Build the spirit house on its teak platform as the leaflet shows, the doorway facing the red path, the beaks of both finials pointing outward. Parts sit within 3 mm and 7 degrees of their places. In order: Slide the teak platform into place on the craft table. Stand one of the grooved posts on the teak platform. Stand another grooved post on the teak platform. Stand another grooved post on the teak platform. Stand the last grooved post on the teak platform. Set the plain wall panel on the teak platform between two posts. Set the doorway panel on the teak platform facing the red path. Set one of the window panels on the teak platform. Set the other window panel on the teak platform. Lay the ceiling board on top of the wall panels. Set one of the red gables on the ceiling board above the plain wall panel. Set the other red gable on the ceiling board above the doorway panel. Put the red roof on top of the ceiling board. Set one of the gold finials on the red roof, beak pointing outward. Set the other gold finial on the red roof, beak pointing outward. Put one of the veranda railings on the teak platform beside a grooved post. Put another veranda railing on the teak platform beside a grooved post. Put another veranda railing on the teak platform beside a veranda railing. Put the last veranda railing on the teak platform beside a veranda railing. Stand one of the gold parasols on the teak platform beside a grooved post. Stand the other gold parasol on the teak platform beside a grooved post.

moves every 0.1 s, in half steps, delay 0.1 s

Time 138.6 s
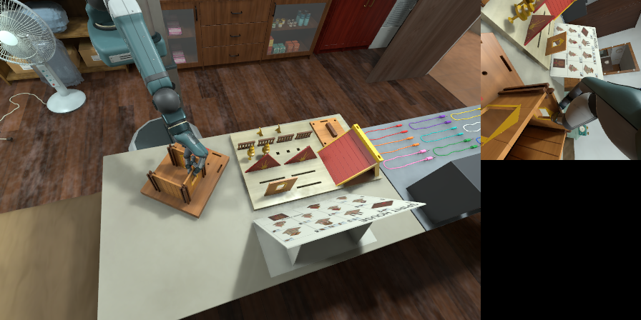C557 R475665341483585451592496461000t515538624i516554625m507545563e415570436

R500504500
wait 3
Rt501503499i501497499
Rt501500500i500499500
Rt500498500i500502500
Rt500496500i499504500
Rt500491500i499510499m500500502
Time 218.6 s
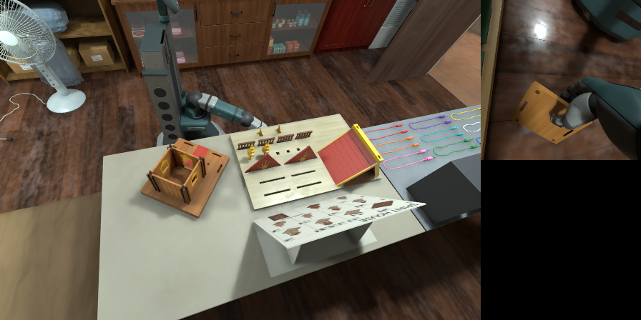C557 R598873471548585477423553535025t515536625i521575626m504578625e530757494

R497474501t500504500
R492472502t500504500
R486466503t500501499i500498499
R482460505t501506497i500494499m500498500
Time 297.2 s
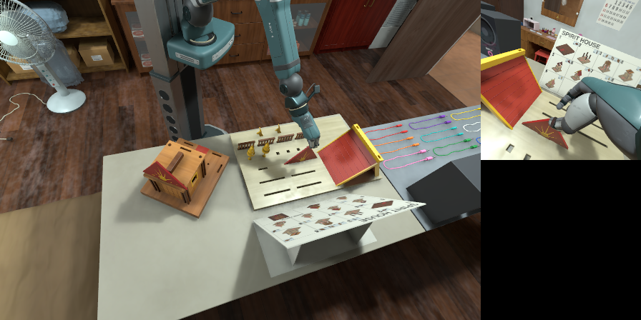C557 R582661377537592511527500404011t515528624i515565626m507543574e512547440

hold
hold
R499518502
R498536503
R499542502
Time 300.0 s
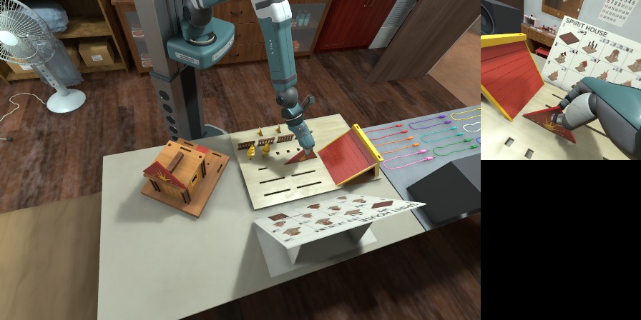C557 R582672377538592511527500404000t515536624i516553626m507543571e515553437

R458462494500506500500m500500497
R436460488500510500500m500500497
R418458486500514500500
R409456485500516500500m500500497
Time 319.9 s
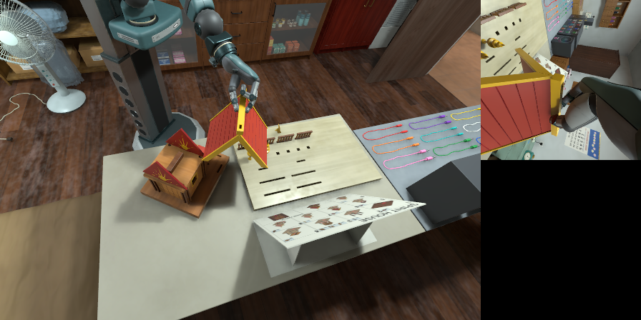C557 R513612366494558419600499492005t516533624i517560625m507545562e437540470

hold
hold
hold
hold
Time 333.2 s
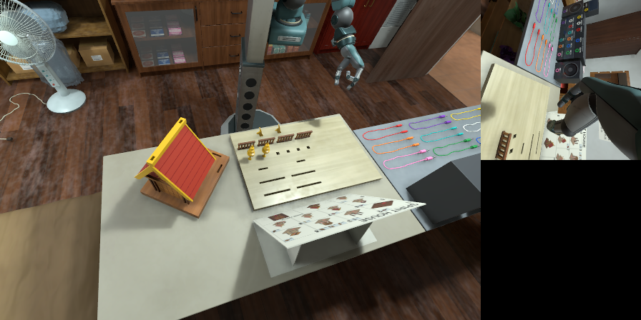C557 R621638434471579446588500453021t515522625i516571625m507543574e592522520

B557497467
R500500500500500500500 B552498471
R500500500 B546498475
B541498477
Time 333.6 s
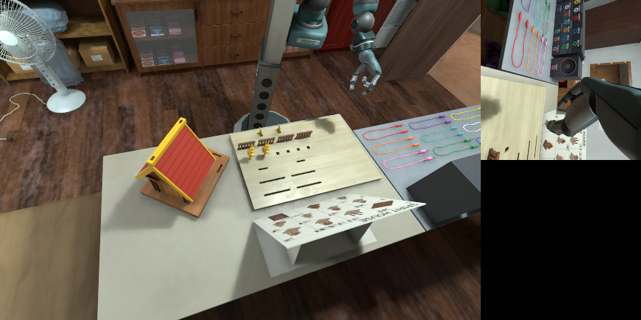C557 R635638426465579450582500443021t515522625i516571625m507543574e613523516

B534499480
B527499486
R499500502 B520499489
B513499493
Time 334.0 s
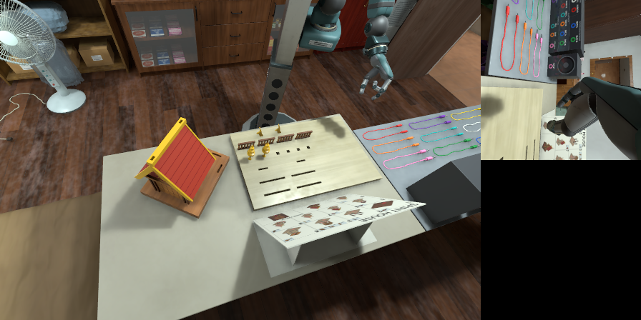C557 R642638422463579452579500439021t515522625i516571625m507543574e624523513

B505499496
hold
R497498501
hold
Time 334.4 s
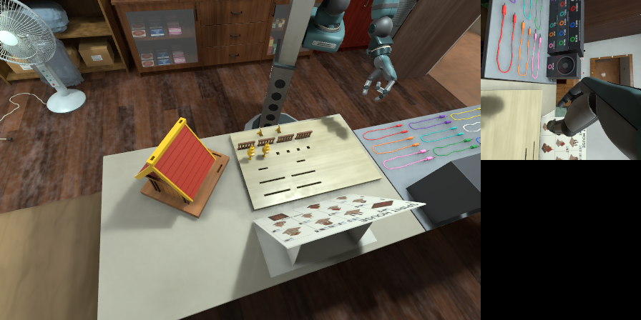C557 R642638422463580452579500439021t515522625i516571625m507543574e625523513

hold
hold
hold
hold
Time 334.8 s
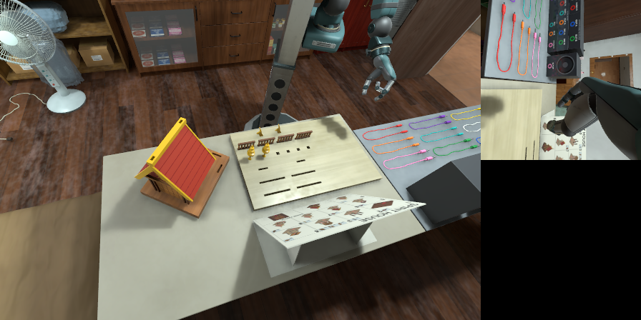C557 R642638422463579452579500439021t515522625i516571625m507543574e625522513

hold
R477510499500506500500t500506500i500496500 B500500500
R452520497500512500500
R427528495499516502500i500496500
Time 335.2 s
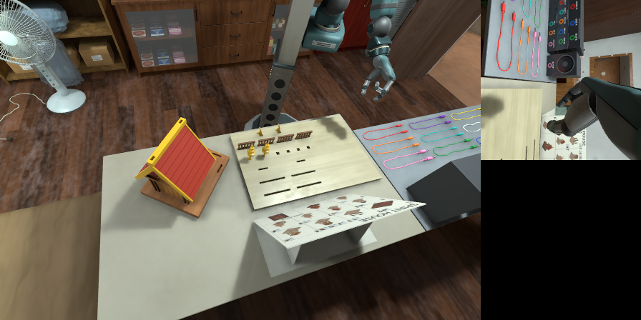C557 R639640422461580453577500436017t515524625i516570625m507543574e624523511

R411534493499520502500t500504500i500496500
R402538495499522502500t500501500i500498500
R396538493499524502500t500505499i500496499m500500499
R395538492498524503500t500501500i500498500m499500500
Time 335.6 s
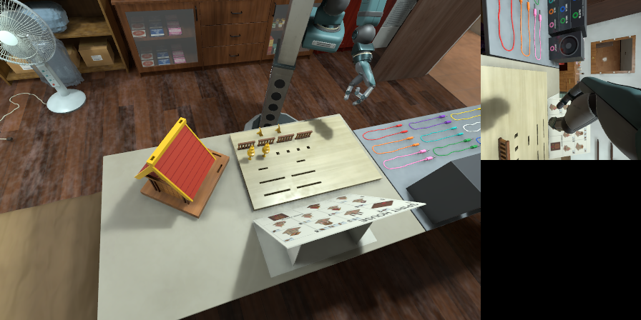C557 R620647421454579459567500425011t515529625i516566625m507543574e620526502

R395538492498524503500t500506499i500495499m500500499
R396538493499524502500t501511497i501490497m500500497
R396540493499524502500t500502500i500498500m500501500
R395540492498522503500t499495501i499504501m500500501
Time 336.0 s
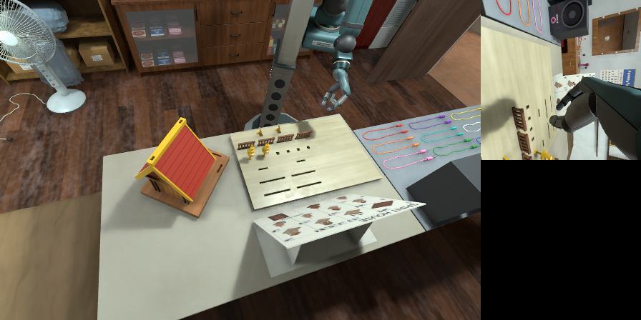C557 R598656420447578467553500415000t516537623i516558623m506543572e611532493

R393538494498522503500i499506502
R393538494498522503500m500500501
R395538495499520504500
R401536494501518503500
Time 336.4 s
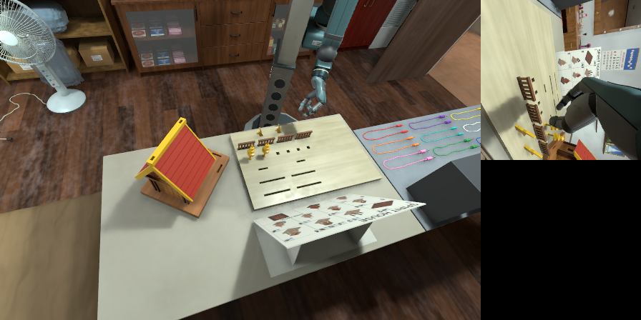C557 R572665418440577477537500407009t515530624i515563625m506544574e600540485

R410532495499516502500
R432524498499512502500
R453516498499508502500
R474508499
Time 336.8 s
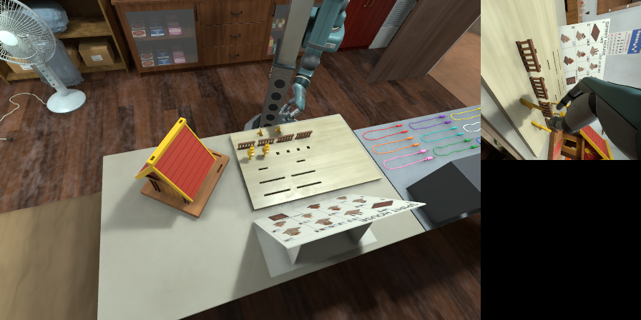C557 R557671417437576482527500404009t515530624i515564625m506544574e592546481

R490504501500502500500
hold
hold
hold
R514508493501500496500
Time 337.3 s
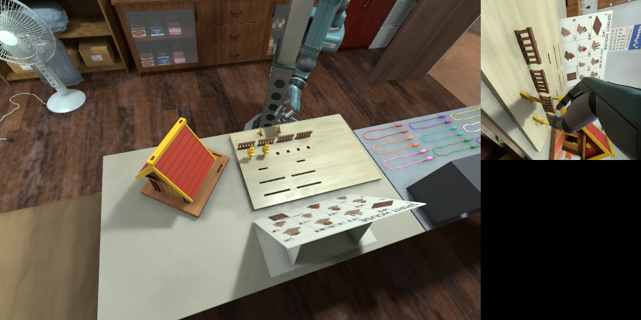C557 R556672417437576483526500404009t515530624i515564625m506544574e592546481

R528520487503500492500
R524530489502498494500
R513536494501500496500
R506538499
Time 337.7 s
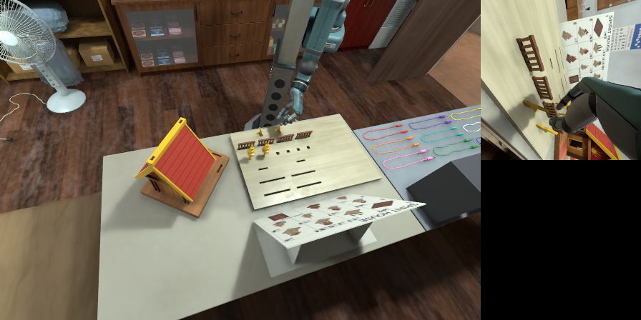C557 R560678416441579484527500404009t515530624i515564625m506544574e592550477

R503538499
R503534499
R500528500
R500518500
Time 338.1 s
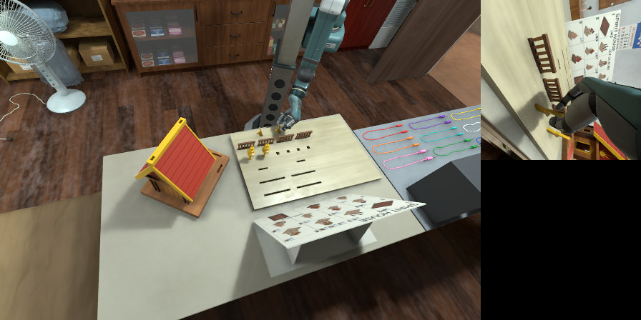C557 R561685415441579484527500404009t515530624i515564625m506544574e591556473

R500508500
hold
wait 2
Rt500506500i500496500
hold
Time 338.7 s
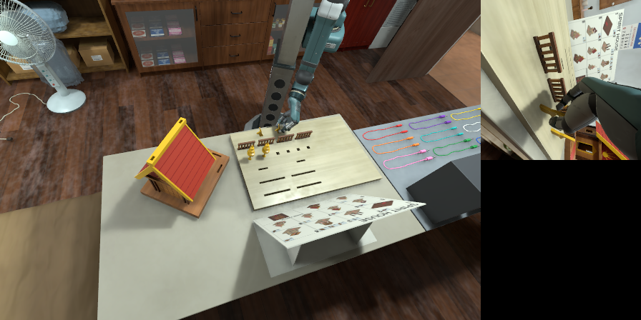C557 R561686415441579484527500404008t515530624i515563625m506544574e590557473

Ri500495500
Rt500505500i500495500
Rt500505500i500495500
Rt500505500i500495500
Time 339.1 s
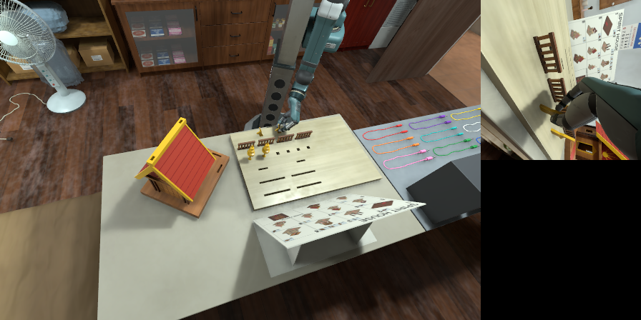C557 R561686415441579484527500404000t515537625i516557626m506544574e590557473

Rt501505500i501495500
Rt501503499i501496499
Rt501507497i501492497m500500497
hold
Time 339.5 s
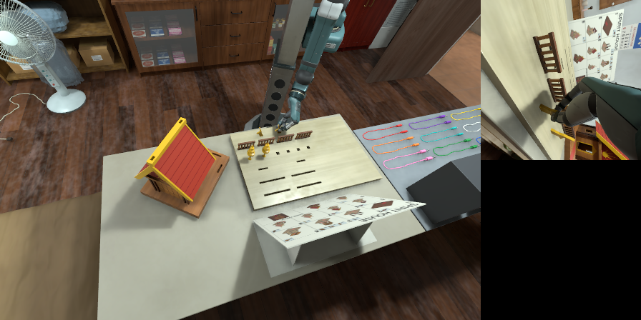C557 R561686415441579484527500404000t515538625i516556626m506544574e590557473

R500490500t501510497i502491497m500500497
R500472500m500500497
R509454494500498500500m500500497
R523442487502494501500
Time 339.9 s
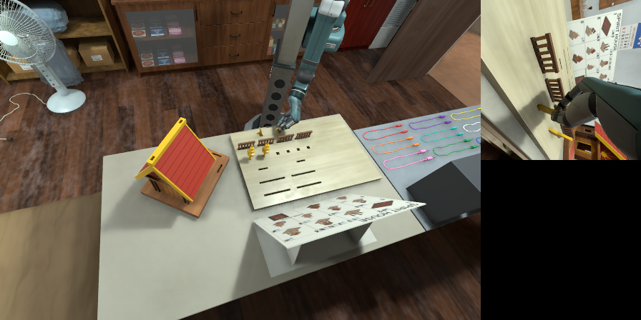C557 R561681415441579483527500404000t515539624i517555626m506544569e592553475

R537432477502490501500m500500497
R547422469500488500500
R552416465499486502500m500500497
R552414465499486502500
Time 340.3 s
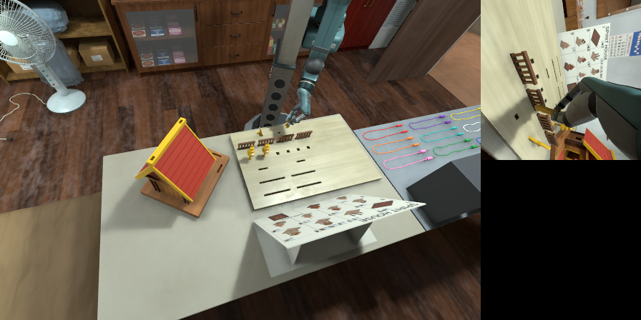C557 R569666409442579479534500406000t515539625i517556626m506544567e600541483

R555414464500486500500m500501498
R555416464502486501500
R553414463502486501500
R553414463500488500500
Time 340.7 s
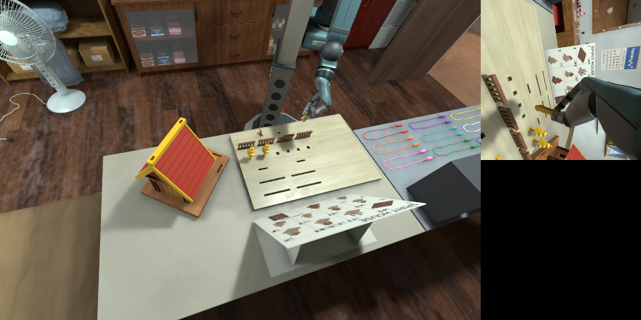C557 R581647402444578473544501410000t515539625i517556626m506545565e608532493

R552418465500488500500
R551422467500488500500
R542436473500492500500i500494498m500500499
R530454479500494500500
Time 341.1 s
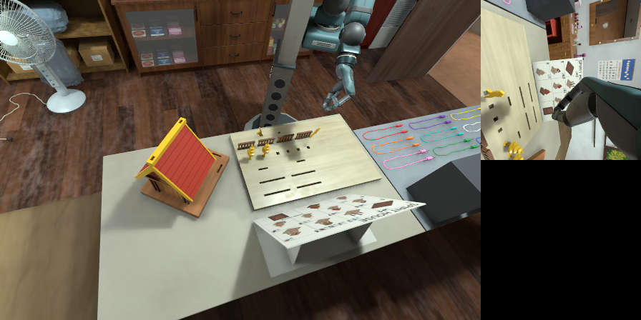C557 R592630394446578469552502415000t515542624i518553625m506545564e613528500

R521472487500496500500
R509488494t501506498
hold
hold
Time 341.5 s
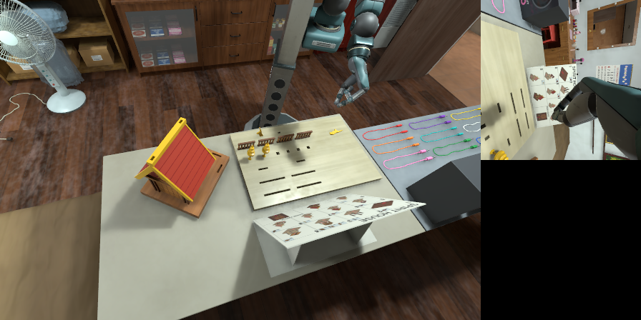C557 R595625392447578467554501416000t515542624i517553625m506545564e614527501

Rt501503499i501497499m500500501
Rm500499502
Rt500502499i500498499m500499503
Rt501502499m500499503
Rm500500502
hold
Rt500498501i499504502m500500501
Rt500484503i498519504m500500502
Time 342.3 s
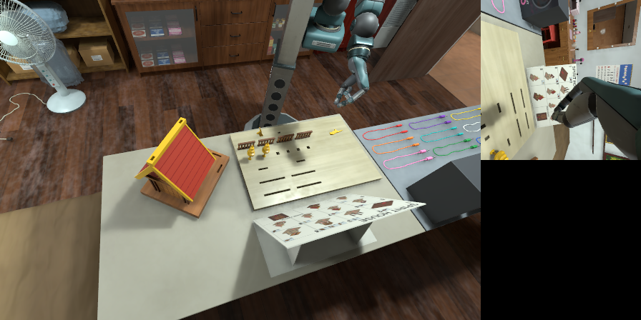C557 R595625392447578467554501416000t515541624i516554626m506544567e614527501

Rt499466503i498535502m500500502
Rt501460501i500545497m500500506
Rt501463497i500534495
Rt501476496i501520496m500499503
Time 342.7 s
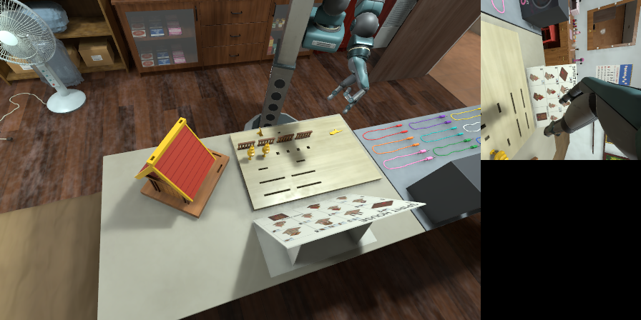C557 R595625392447578467554501416060t515497626i515600626m506543573e614527501

Rt500486497i500508498m500500502
Rm500500501
hold
R506504506503496502500t500513501i500490501
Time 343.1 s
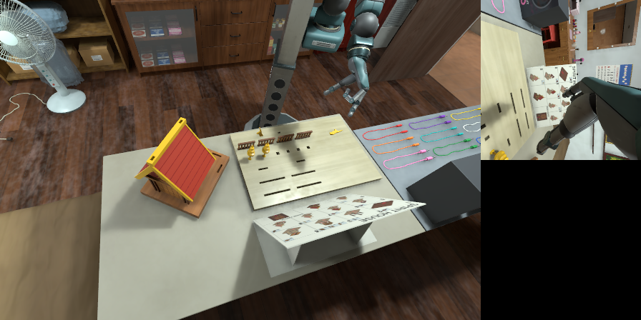C557 R595625392447578467554502416070t515488623i515603624m506543574e614527501

R518512517511488509500t500516501i500487501
R528520526519480515500t500514499i500488500
R533522529523476515500t500510494i500490491
R533522529523476515500t500511486i500489484
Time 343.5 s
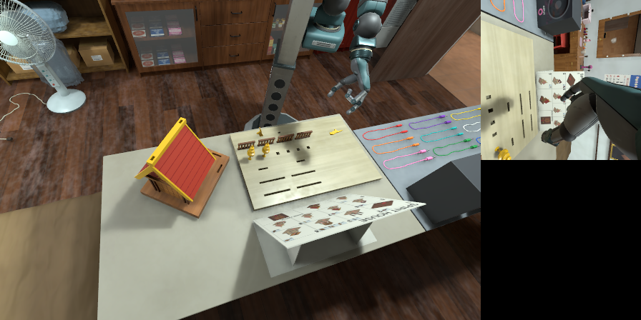C557 R601629398443577470565519427042t515507621i515585621m506543574e615527502

R533522529522474514500t501510484i501489483
R535524530522474514500t501510488i502491490
R534524532523474513500t501512494i502490497
R532524531523472513500i501495500
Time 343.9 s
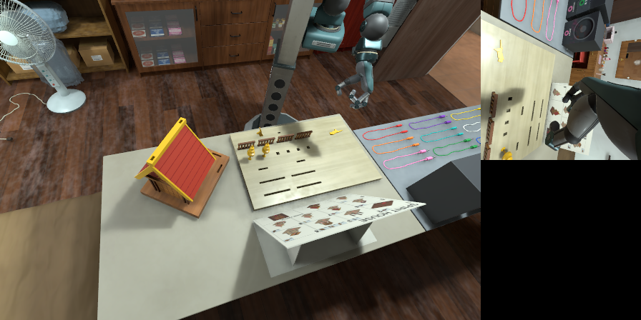C557 R607633404441576471574535443025t517519607i517574608m506543574e618527502

R533524529521472512500t500504499i500495500
R533522529521472512500i500497500
R532522531521472512500
R532522531519470511500t500501500
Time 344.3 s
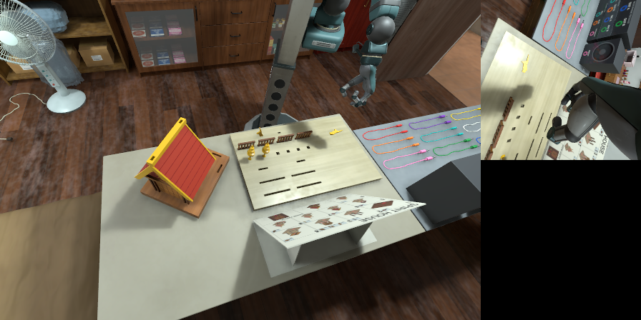C557 R614638410441575469580550467018t517523606i517569608m506543574e620527501

R531522530519470511500t500500499i500498499m500500499
R532522528521470509500t501502500i500499500m499500500
R532522528521470509500t500501500i500498500
R531522530519470508500t500503500i500497499m500500497
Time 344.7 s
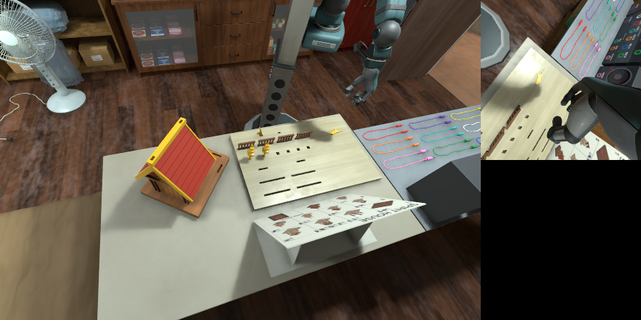C557 R622644417443575467580560498015t517525606i517567608m506543574e622528499

R531520530519470508500t500501500i500501500m501500500
R531520530519470508500
R531522530519468508500m500500502
R531522530520468506500
